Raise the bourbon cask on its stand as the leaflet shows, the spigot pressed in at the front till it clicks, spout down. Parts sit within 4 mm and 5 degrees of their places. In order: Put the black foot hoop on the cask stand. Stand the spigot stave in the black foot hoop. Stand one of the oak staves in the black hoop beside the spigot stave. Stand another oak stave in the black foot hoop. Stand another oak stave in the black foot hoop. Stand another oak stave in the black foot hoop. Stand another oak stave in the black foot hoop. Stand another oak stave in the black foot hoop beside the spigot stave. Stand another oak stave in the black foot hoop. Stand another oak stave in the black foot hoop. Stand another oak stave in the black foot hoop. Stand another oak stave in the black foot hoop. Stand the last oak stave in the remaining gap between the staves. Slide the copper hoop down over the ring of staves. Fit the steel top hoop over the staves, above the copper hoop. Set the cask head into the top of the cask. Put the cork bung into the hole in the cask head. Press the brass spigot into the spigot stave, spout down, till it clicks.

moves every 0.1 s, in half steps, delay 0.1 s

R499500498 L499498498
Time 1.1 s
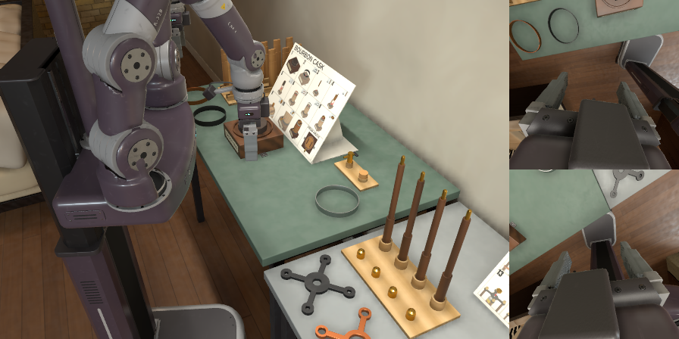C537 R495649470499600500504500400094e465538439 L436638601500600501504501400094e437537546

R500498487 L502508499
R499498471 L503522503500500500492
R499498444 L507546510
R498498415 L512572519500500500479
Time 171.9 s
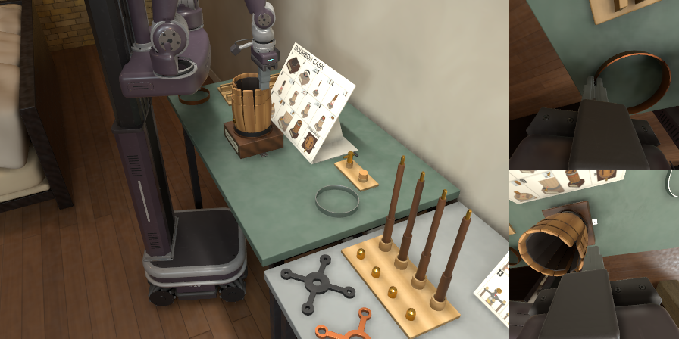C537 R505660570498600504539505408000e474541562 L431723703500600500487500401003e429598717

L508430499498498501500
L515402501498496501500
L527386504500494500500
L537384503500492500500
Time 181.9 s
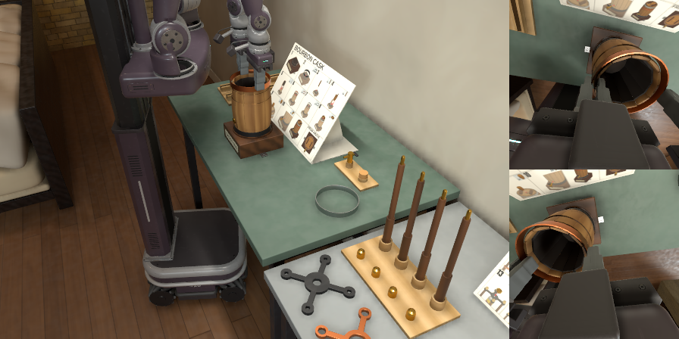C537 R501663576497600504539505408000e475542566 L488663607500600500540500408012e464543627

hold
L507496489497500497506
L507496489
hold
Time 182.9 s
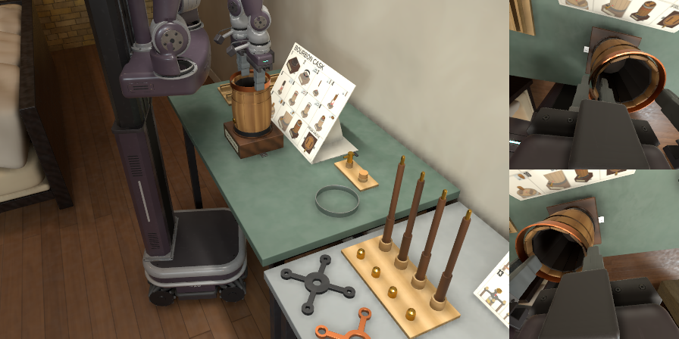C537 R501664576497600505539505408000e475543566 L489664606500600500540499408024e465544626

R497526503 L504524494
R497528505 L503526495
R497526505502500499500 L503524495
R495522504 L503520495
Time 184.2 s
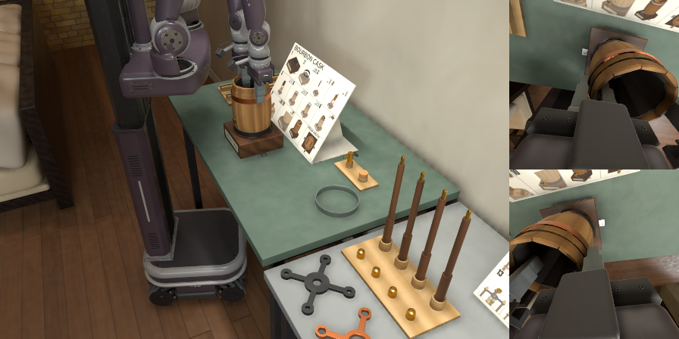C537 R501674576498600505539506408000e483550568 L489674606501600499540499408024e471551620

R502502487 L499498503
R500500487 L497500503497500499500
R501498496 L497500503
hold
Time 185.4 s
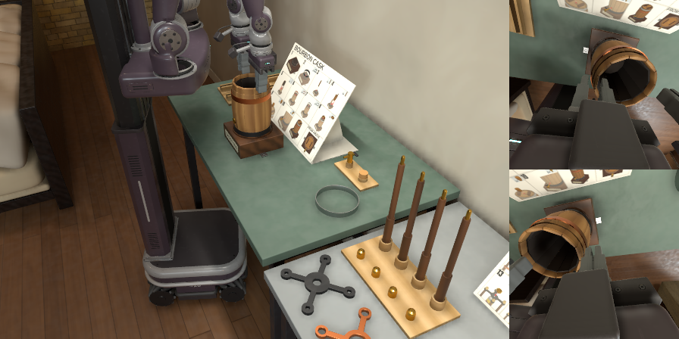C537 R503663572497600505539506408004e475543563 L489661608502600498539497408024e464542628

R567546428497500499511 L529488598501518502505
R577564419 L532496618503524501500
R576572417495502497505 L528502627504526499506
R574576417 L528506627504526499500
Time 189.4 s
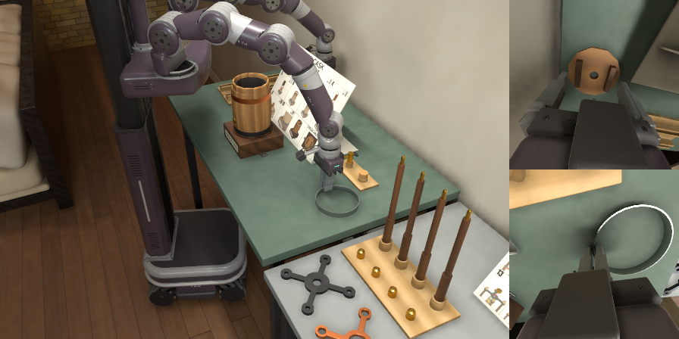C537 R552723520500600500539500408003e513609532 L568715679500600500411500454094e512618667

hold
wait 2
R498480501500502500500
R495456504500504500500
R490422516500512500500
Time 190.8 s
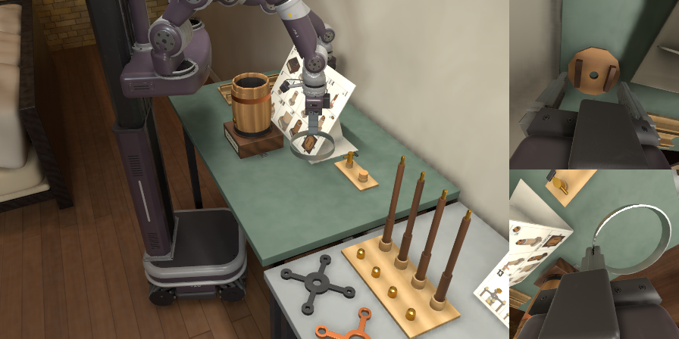C537 R539676541501600500476500403003e497559548 L568715679500600500411500454094e512618667

R443406585503572501500
R441414590503576501500
R440424595501582502500
R436440602501588502500
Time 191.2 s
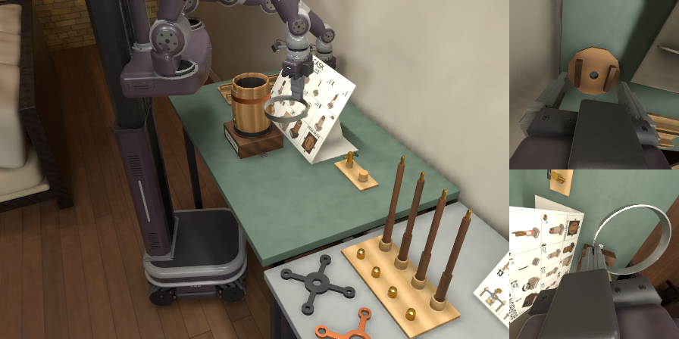C537 R529659557501600500434500425003e484547556 L568715679500600500411500454094e512618667

R432456608503590501500
R430486604504588501500
R438510594503580501500
R455522569503560501500
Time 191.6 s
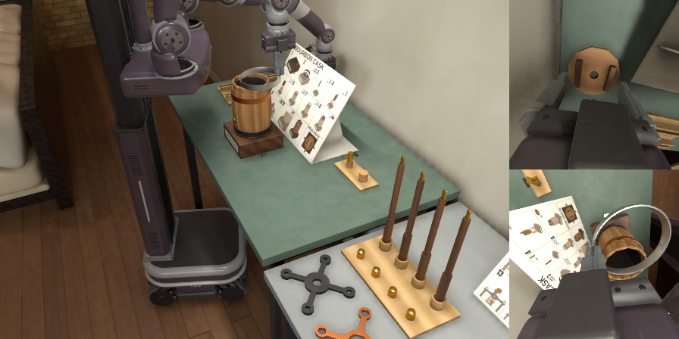C537 R515651578501600499402500480003e472540566 L568715679500600500411500454094e512618667

R472524543503536501500
R485516519503518501500
R493504504
hold
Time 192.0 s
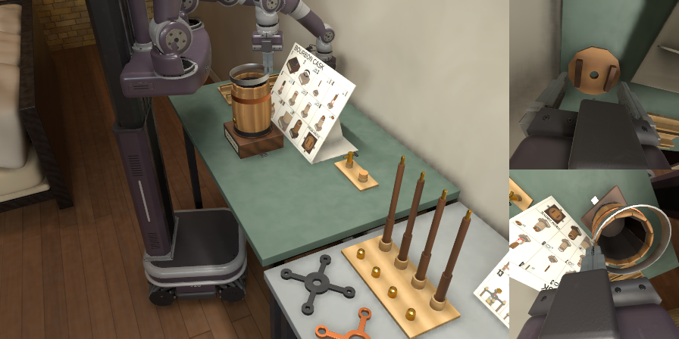C537 R509656589500600500401500511003e471542571 L568715679500600500411500454094e512618667

hold
hold
hold
R498500501
R499502503
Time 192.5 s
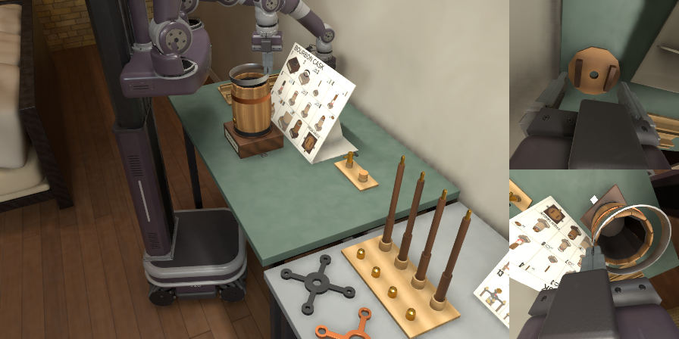C537 R508655589500600500401500512003e471542571 L568715679500600500411500454094e512618667

R499504504501500502500
R500506506
R500506506499500503500
R499506504
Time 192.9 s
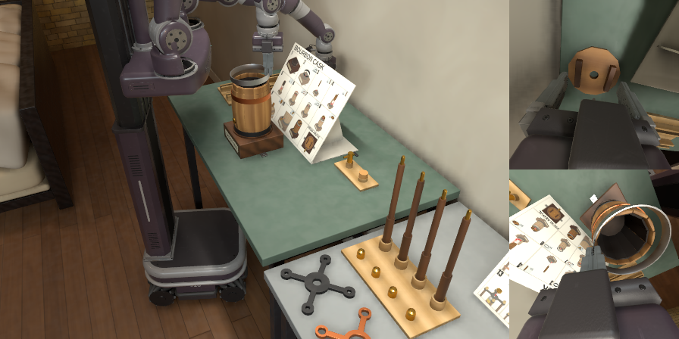C537 R509657590499600500401499512003e473543572 L568715679500600500411500454094e512618667

R499506504
R499506504
R499506503501500502500
R498508501
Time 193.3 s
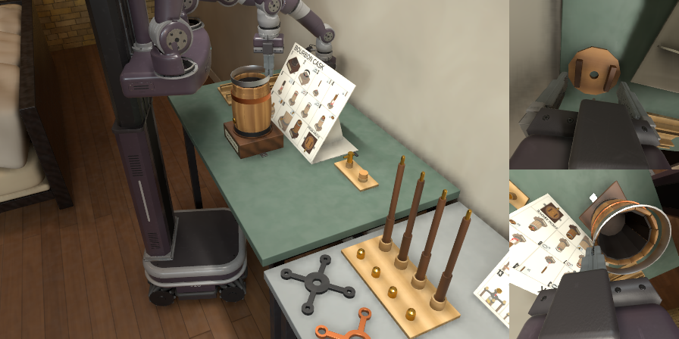C537 R509659591499600499401499512003e474544574 L568715679500600500411500454094e512618667

R497508499
R497508497
R497508497
R497510499
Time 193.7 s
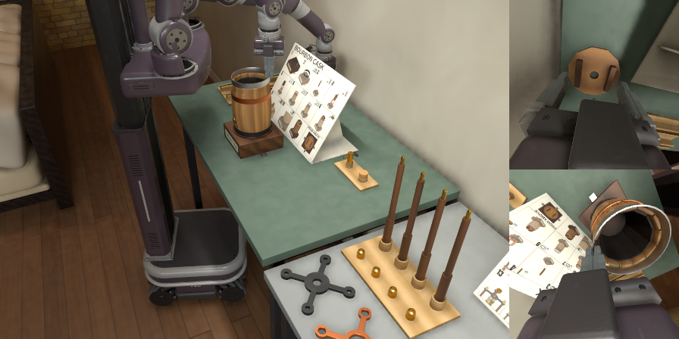C537 R509661592498600499401498512003e476545574 L568715679500600500411500454094e512618667

R497508499
R497508499
R497506499
hold
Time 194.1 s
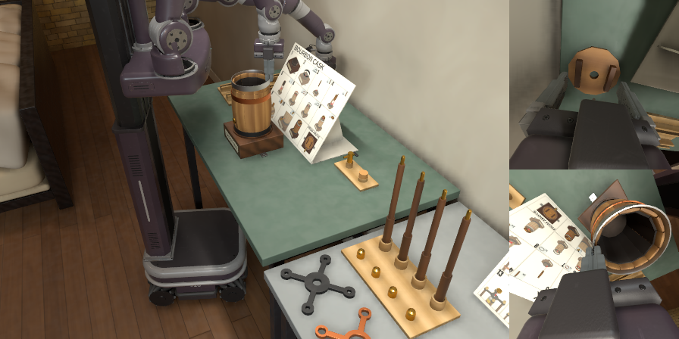C537 R509663591498600499401498512003e477546575 L568715679500600500411500454094e512618667

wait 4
R497498497
hold
hold
R497500499500500500510
R497500499500500500506
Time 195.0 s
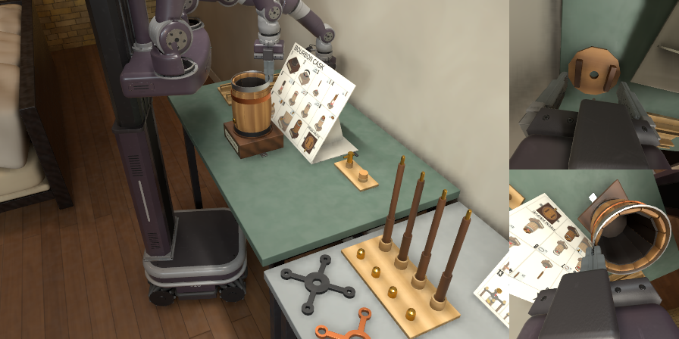C537 R509663591498600500401498512008e477547575 L568715679500600500411500454094e512618667

hold
hold
hold
hold
L497510499
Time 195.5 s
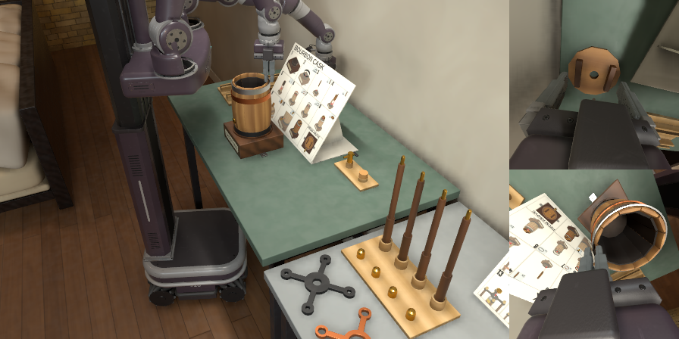C537 R509663591498600500401498512008e477547575 L568715679500600500411500454094e512618667

L497522499
L497528499
L497526499
L497514499
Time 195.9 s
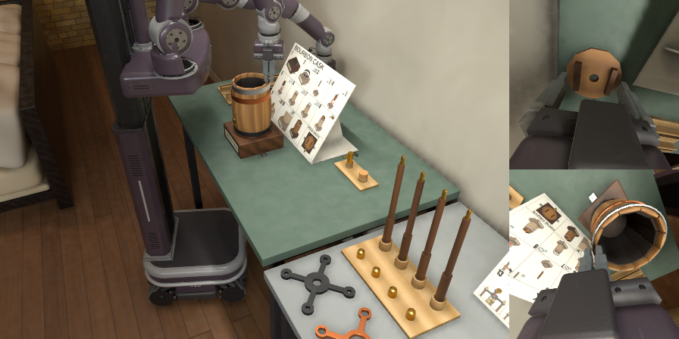C537 R509663591498600500401498512008e477547575 L568719679500600500411500454094e511623667

L497504499
hold
L497498499499498498460
L497498499500498500460
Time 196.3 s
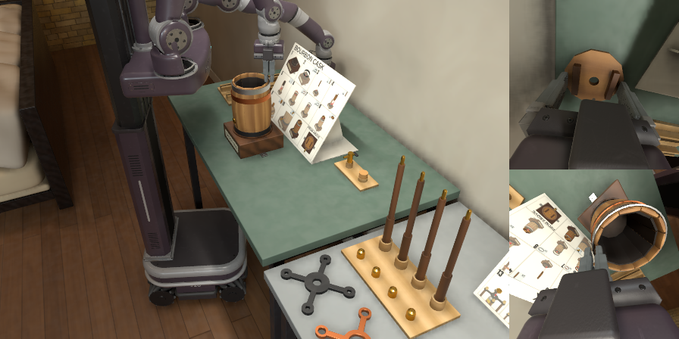C537 R509663591498600500401498512008e477547575 L568722679500600500411500454094e511626667

L497496499500500500460
L497496499500500500490
L497496499500500500490
L497498499500500500490
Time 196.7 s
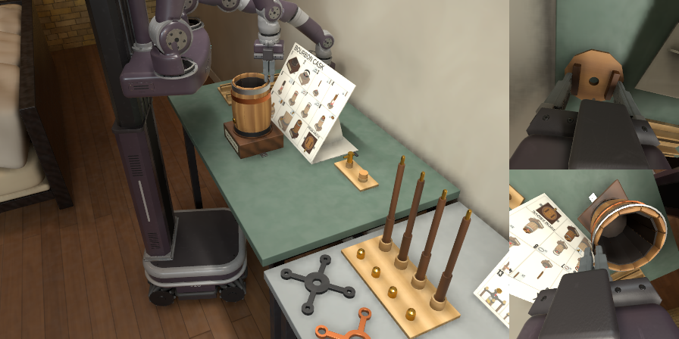C537 R509663591498600500401498512008e477547575 L568722679500600499411500454077e511626667

hold
hold
L497496499
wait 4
L499496496
hold
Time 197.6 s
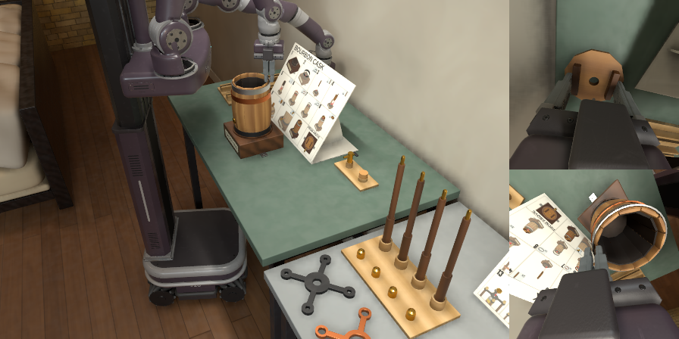C537 R509663591498600500401498512008e477547575 L568722679500600499411500454077e511626667

hold
L497496499
hold
R499498498 L497494499
R499488496500498500500 L496482499
R500478487500492500513 L492466502
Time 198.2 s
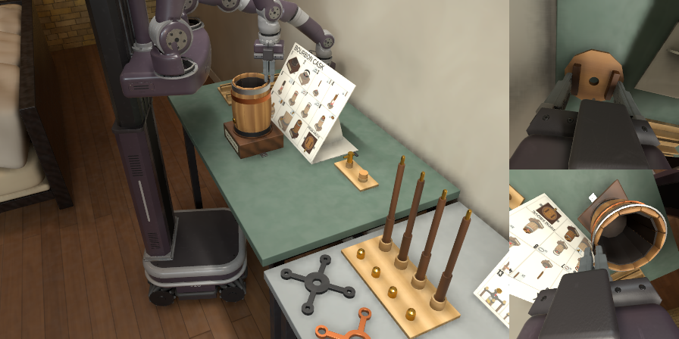C537 R509663591498600499401498512008e478547575 L568721679500600499411500454077e511626667

R503472463499472498500 L478448517500494500500
R508472434499448498518 L464432532500488500500
R514476407499428498500 L449416544501486502500
R517478390500414500509 L440404549501482502500
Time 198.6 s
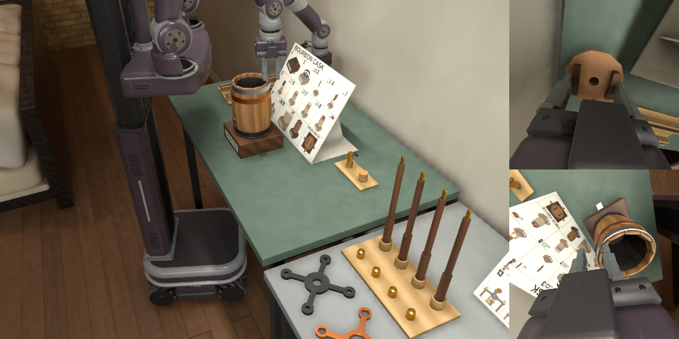C537 R511658582499600499401499484032e475543570 L563710684501600499414501449077e511610670

R518480381498408501500 L430400543501478502500
R518482379497406499507 L422404531501472502500
R518482379497404499500 L409408512501462504500
R518480381497406499500e500500473 L401414494499454504500e449388499
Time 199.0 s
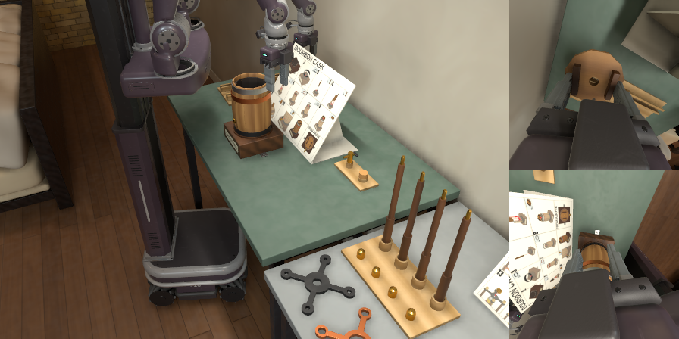C537 R515654558500600500432500426048e473541558 L548690693502600500425502434077e504584676

R518480381497408499500 L397418480499450503500
R517480390498414501500 L398424472499450503500
R512484414496434501500 L399428461499448503500
R506490446496458499500 L403432451499448504500
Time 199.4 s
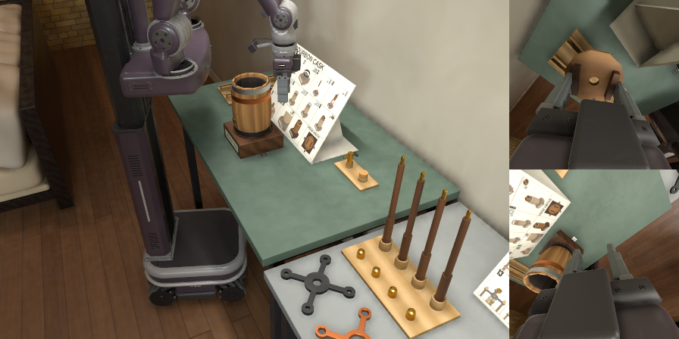C537 R519650534500600501490501400048e474541547 L527673688502600501453501412077e491561673

R502494474497478499500 L408436437499450504500
R499498492 L416440422499452503500
L430450407499460503500
L443458394499468503500
